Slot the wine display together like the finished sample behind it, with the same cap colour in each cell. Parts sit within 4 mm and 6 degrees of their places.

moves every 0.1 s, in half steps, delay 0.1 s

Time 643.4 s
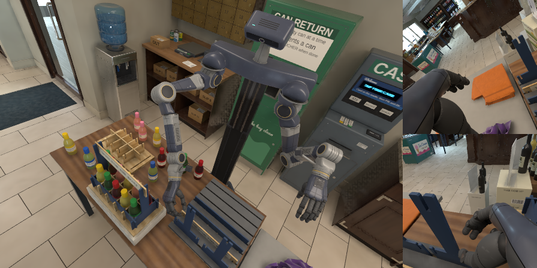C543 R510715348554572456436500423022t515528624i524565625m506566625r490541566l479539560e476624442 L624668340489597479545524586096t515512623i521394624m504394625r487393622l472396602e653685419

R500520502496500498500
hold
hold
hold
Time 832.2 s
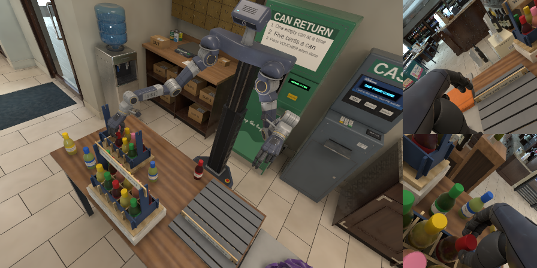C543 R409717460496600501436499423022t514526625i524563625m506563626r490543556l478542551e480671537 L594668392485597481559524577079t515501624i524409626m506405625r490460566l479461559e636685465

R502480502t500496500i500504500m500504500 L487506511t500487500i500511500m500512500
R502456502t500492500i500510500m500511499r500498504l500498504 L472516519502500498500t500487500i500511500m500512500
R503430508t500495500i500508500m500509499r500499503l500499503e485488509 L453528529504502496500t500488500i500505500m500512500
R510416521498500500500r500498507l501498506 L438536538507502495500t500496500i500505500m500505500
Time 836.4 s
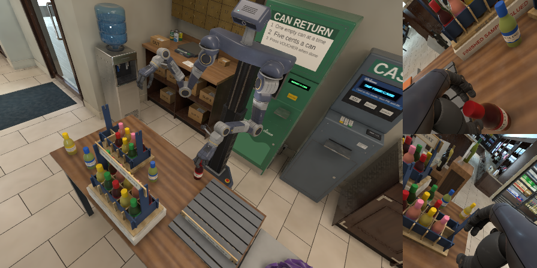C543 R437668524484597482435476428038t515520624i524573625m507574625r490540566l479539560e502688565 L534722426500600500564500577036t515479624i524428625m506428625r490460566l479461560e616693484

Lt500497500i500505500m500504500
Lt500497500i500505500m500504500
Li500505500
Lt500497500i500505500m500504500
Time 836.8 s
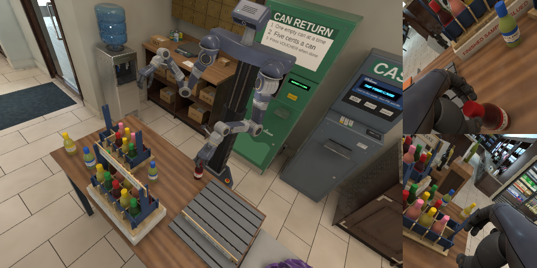C543 R437668524484597482435476428038t515520624i524573625m507574625r490540566l479539560e502688565 L534722426500600500564500577028t515476624i524434625m506432625r490460566l479461560e616693484

Lt500497500i500505500m500504500
Lt500501500i500505500
Li499500500m500504500
Lm500504500
L504500502m500504500
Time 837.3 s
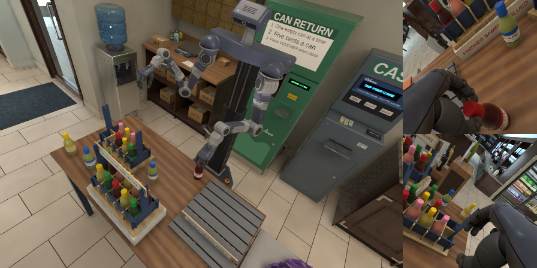C543 R437668524484597482435476428038t515520624i524573625m507574625r490540566l479539560e502688565 L534722426500600500564500577023t515476624i524438626m506437625r490460566l479461560e616693484

L504496502t500495499i500504499m500501499
L502492500t500488498i500507498m500503498r500500498l500500498
L502480500r500500497l501500497
L502464500t501488497i499506498m500504498e506494462
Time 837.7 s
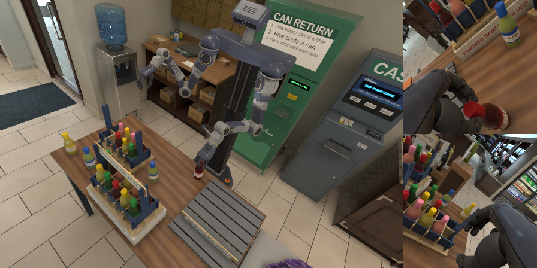C543 R437668524484597482435476428038t515520624i524573625m507574625r490540566l479539560e502688565 L534722426500600500564500577021t515475624i524439625m506439625r490460566l479461560e616693484

L502450500t502487497i499508498m500505498r500500497l501499497
L504436500t502485496i498509497m500506497r500500497
L504438502t502483496i498510497m500507497l501500498
L502454502t502481494i498511496m500508496r500500497l500500498
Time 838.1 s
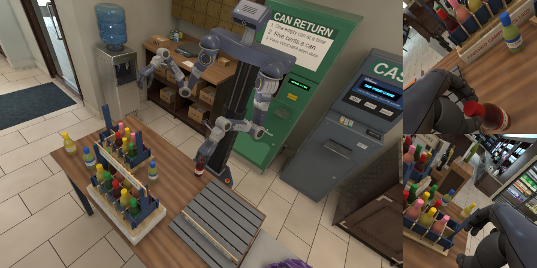C543 R437668524484597482435476428038t515520624i524573625m507574625r490540566l479539560e502688565 L534712426500600500564500577020t515474624i524439626m506439625r490460562l479460556e617692475

L502472502t502480494l500500498
L502486500r500499497l500500498
Lm499508497l500499498
hold
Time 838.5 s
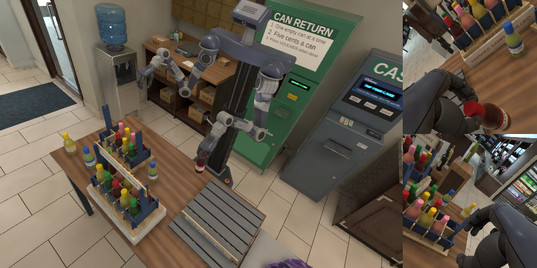C543 R437668524484597482435476428038t515520624i524573625m507574625r490540566l479539560e502688565 L534705426500600500564500577019t515473624i524439625m506439624r490460559l479460554e616691469

Lr499499498
L504488502
L504468502t503481494i498512496r499499499l500499499
L502442500
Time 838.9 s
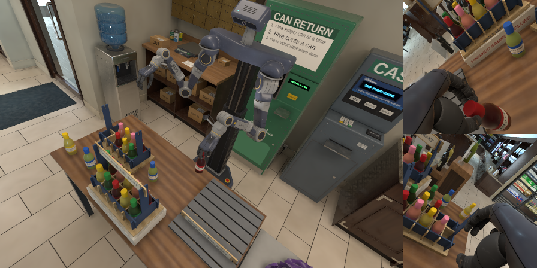C543 R437668524484597482435476428038t515520624i524573625m507574625r490540566l479539560e502688565 L534705426500600500564500577019t515473624i524439625m506439625r490459557l479459552e616690469

L502416500
L502400500r500498499
L502392500e461446406
L510394503500498498500e459442413
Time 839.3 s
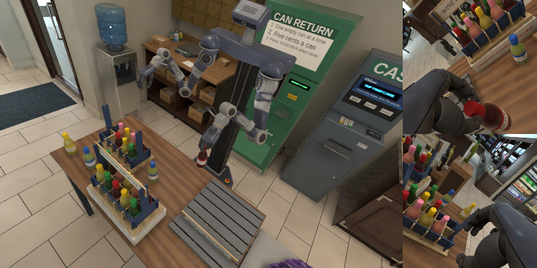C543 R437668524484597482435476428038t515520624i524573625m507574625r490540566l479539560e502688565 L534690426500600500564500577019t516473624i524439625m506439624r490458556l478458551e612685455

L523398506500492498500e459446429
L545422513502484500500e492450441
L571458517500478502500e563432430
L592486520500472500500e612412425
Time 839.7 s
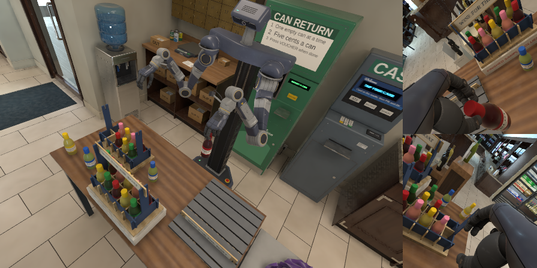C543 R437669524484597482435476428038t515520624i524573625m507574625r490540566l479539560e502688565 L539666428500600500559500581019t516473624i524439626m506439624r490457556l478458551e606673438

L602500521502468500500e618406444
L594502520502470500500e602418468
L571502515502478498500e574438485
L543502510502484498500e545460495
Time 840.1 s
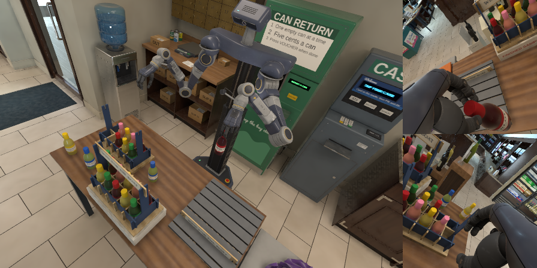C543 R437668524484597482435476428038t515520624i524573625m507574625r490540566l479539560e502688565 L556665431499600499542502591019t516473624i524439626m506439624r490457556l478458551e629654427

L517500506e520482498
Le504496498
L502498502
hold
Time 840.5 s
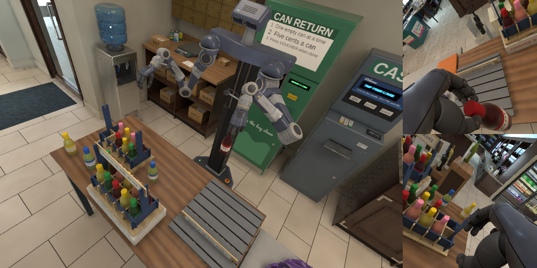C543 R437668524484597482435476428038t515520624i524573625m507574625r490540566l479539560e502688565 L564665433500600499534501594019t516473624i524439626m506439625r490457556l478458551e635649426

B501499499
B504495494
B509488486
B514480477
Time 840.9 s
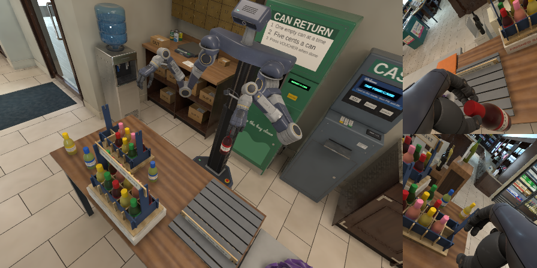C543 R437668525484597482435476428038t515520624i524573625m507574625r490540566l479539560e501688566 L563665433499600500534500594019t516473624i524439626m506439624r490457556l478458551e633649426

Li497513495 B519473469
B524466462
B528460455
B531455449
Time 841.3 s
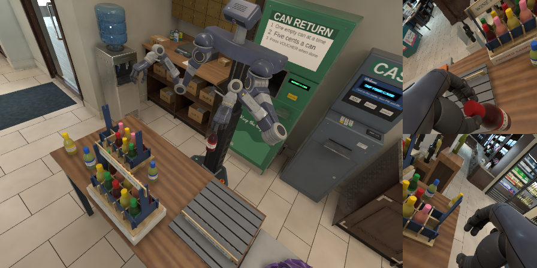C543 R422668539482597484428476435038t515520624i524573625m507574625r490540566l479539560e489688575 L539665437500600500543500590019t516473624i524439625m506439624r490457556l478458551e608649423

B533451444
B535448441
B537446439
B537444437
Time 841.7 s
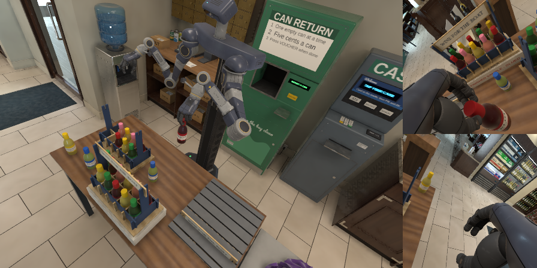C543 R398668570480597487418476448038t515520624i524573625m507574625r490540566l479539560e471688593 L497665449500600500557500582019t516473624i524439625m506439624r490457556l478458551e563649424

B537444437
B537446439
B535448441
B533451444
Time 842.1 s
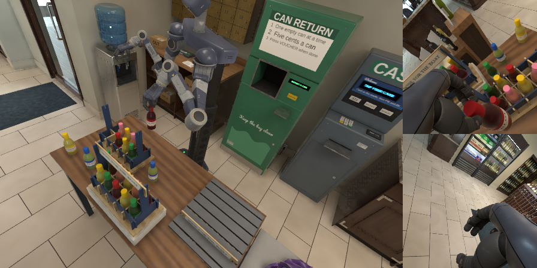C543 R377669610478597491410476464038t515520624i524573625m507574625r490540566l479539560e454688618 L451665472500600500572500569019t516473624i524439625m506439624r490457556l478458551e512649434

B531455449
B527461456
B523467462
B519474469
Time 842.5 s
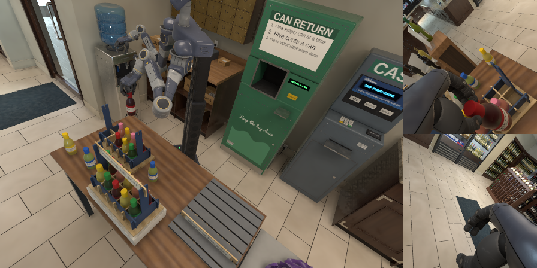C543 R367669646477597494405476479038t515520624i524573625m507574625r490540566l479539560e444688641 L417665498500600500582500557019t516473624i524439625m506439624r490457556l478458551e472649450

B514481478
B508488487
B503495494
hold
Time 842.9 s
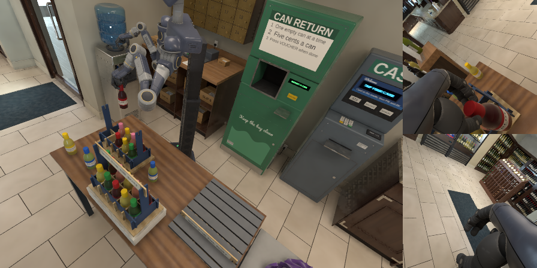C543 R364669662476597496404476486038t515520624i524573625m507574625r490540566l479539560e441688652 L404665511500600500586500551019t516473624i524439625m506439624r490457556l478458551e455649459

hold
hold
hold
hold
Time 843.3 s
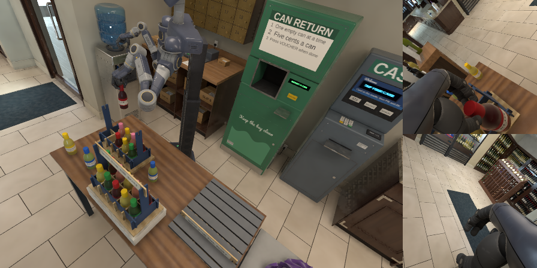C543 R365668661476597496404476486038t515520624i524573625m507574625r490540566l479539560e441688652 L405665510499600500586500551019t516473624i524439625m506439624r490457556l478458551e454649460

hold
hold
hold
hold
